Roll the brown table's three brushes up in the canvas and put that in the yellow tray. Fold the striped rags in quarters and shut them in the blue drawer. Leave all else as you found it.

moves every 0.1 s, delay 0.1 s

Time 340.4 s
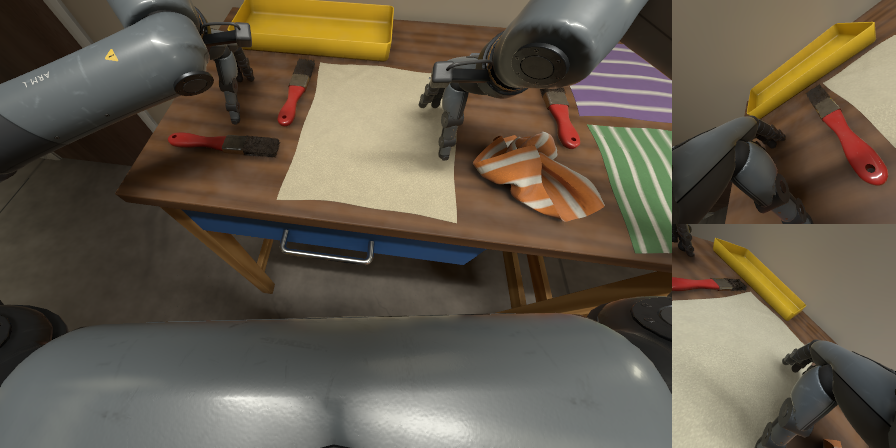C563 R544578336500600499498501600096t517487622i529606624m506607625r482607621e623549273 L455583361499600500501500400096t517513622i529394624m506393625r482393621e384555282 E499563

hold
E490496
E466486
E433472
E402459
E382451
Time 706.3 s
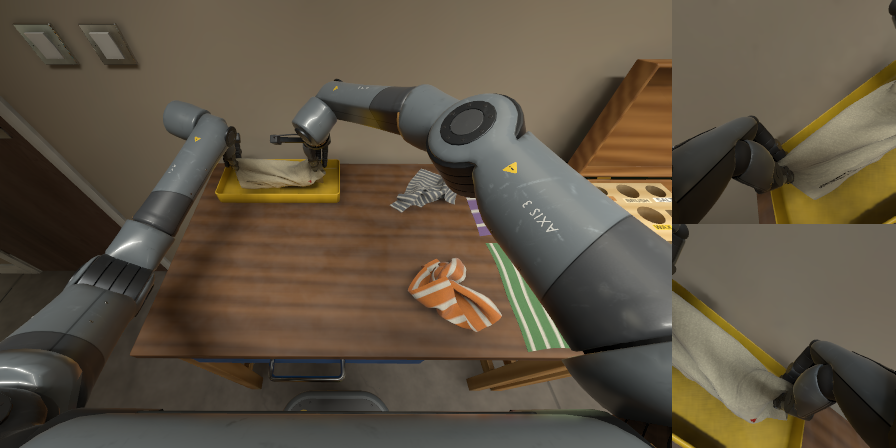C552 R487622403500600500501500600000t515537624i524550625m506551625r487547621e541546313 L428623403500600500499500400000t515461624i524449625m506453625r487452621e416593292 E500552

R500506506 L500506506
R500506505 L500506505
R500506505 L500506505
R500507504 L500507504
R500507503 L500508503
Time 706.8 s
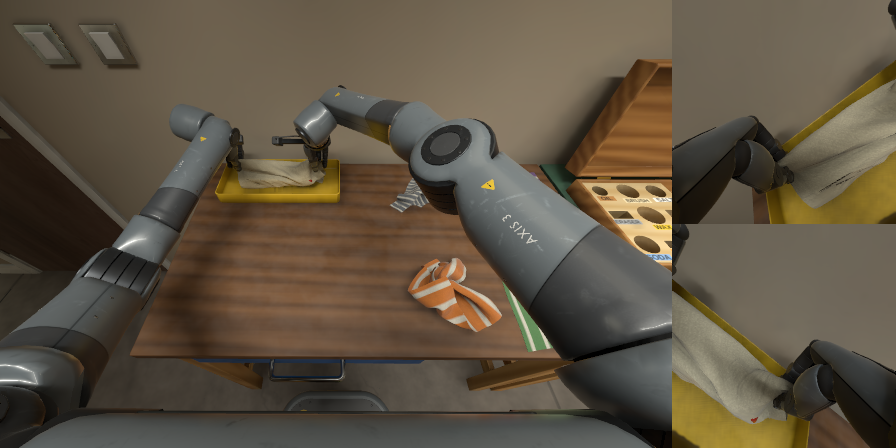C552 R487626406500600500501500600000t515537624i524550625m506551625r487547621e537553312 L428626406500600500499500400000t515461624i524449625m506453625r487452621e418592294 E500552

R500507502 L500508502
R500507501 L500507501
R500509500 L500508501
R500508500 L500509500
R500506501 L500507500
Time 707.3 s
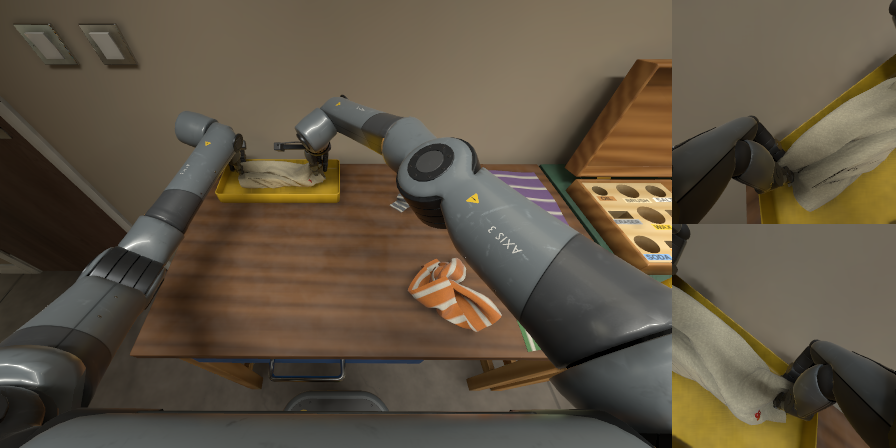C552 R487630407500600500501500600000t515537624i524550625m506551625r487547621e534558311 L428631407500600500499500400000t515461624i524449625m506453625r487452621e419592295 E500552

R499505500 L500505500
hold
L500502500
hold
hold
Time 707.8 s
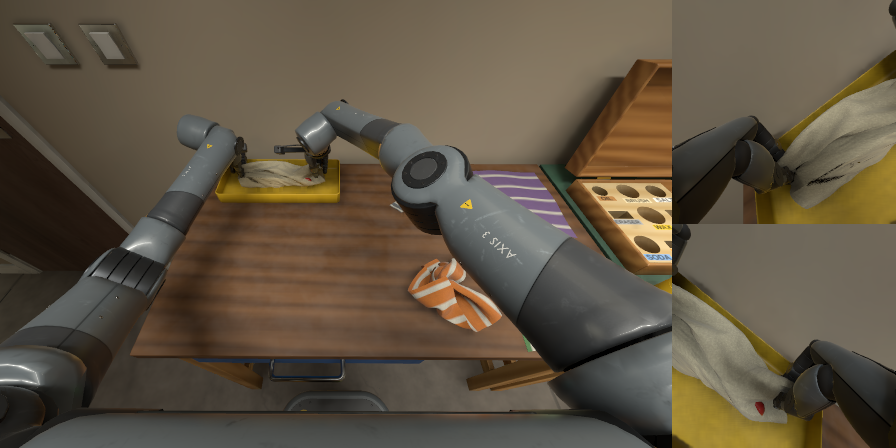C552 R487631407500600500501500600000t515537624i524550625m506551625r487547621e533559310 L428632407500600500499500400000t515461624i524449625m506454625r487452621e419593295 E500552

hold
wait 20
Rt505529487i499483492m500492495r500502500 Lt505472487i499518492m500506495r500499500
Rt503514494i500497498m500502498r499510501 Lt503487494i500504498m500494499r499490501
R501500500t502492499i501514501m500516500r498520501 Lt502509499i501487501m500482500r498480501
Rt501481500i502521500m500520501r498522501 Lt501521500i502479500m500475501r498477501
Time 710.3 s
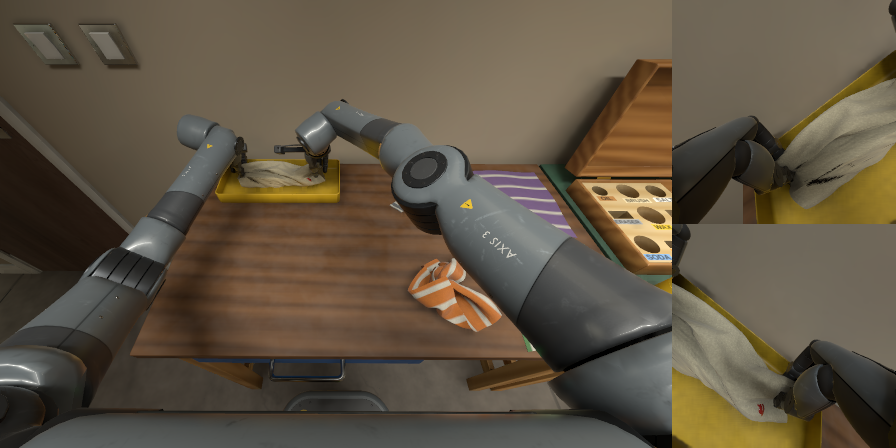C552 R487632407500600500501500600000t516538623i524554625m506556624r487557622e533559310 L428632407500600500499500400000t516460622i524446625m506446624r487443622e419593295 E500552

Rt501477501i502521500m500516500r499514499 L500500499t501525501i502479499m500479500r499486499
Rt500486500i501514499m500511499r499508499 Lt500515501m500487500r499493499
Rt500496500r499505499 Lt500505500r500495499
Ri500501500m500503500 Lm500499500
hold
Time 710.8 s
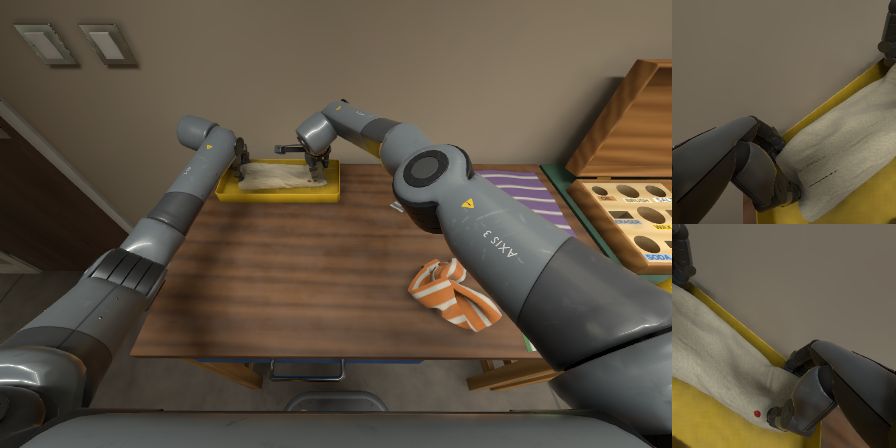C552 R487632407500600500501500600041t517518624i526575625m506575624r485575621e533559310 L428632407500600500499500400041t517482624i526425624m506425625r485425621e419593294 E500552

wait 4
L499500500
hold
R501500499
L500500499
hold
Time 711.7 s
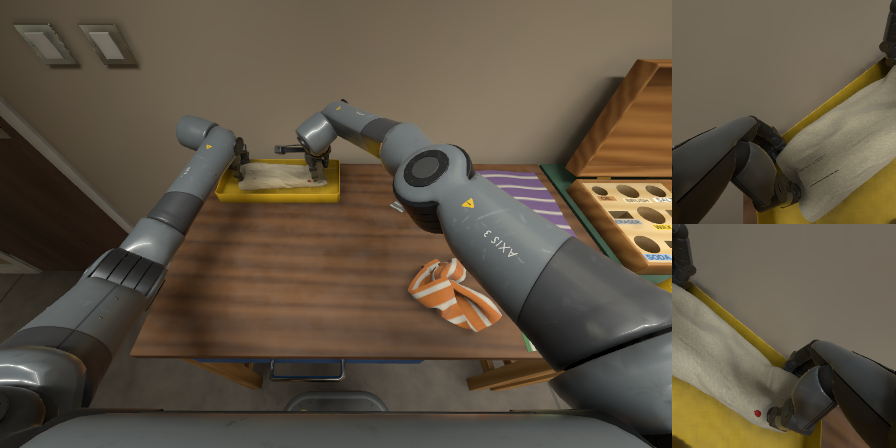C552 R487632406500600500501500600040t517518624i526575625m506575624r485575621e534558311 L428632407500600500499500400041t517482624i526425624m506425625r485425621e419593294 E500552

hold
R500500499 L499499499
hold
hold
hold
R501498500 L500499500
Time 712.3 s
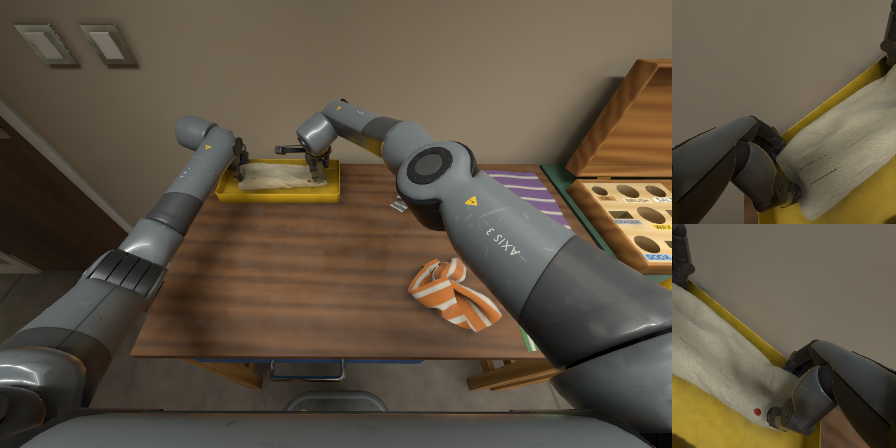C552 R487632406500600500501500600040t517518624i526575625m506575624r485575621e534558311 L427632407500600500499500400041t517482624i526425624m506425625r485425621e419593294 E500552

R502496500 L499497500
R503494500 L497494500
R503492499 L497491499
R503490499 L497489499
R504489499 L497489499
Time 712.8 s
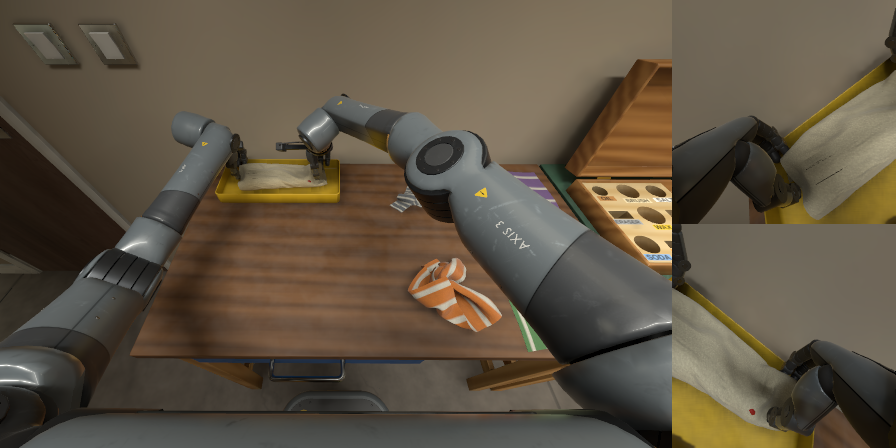C552 R488628406500600500501500600040t517518624i526575625m506575624r485575621e538554312 L426629407500600500499500400041t517482624i526425624m506425625r485425621e418592294 E500552

R503488499 L497488499
R503487499 L498487499
R503486498 L498485498
R504484498 L498484498
R504482497 L498481497
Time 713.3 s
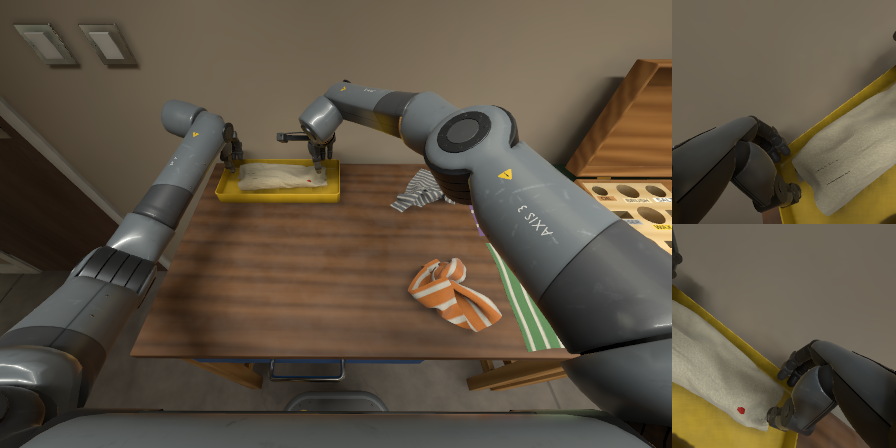C552 R490621405500600500501500600040t517518624i526575625m506575624r485575621e542547314 L425621406500600500499500400041t517482624i526425624m506425625r485425621e416591294 E500552

R504480495 L498480496
R505479495 L498478495
R504479495 L499478495
R503482496 L499482496
R502487497 L500487497
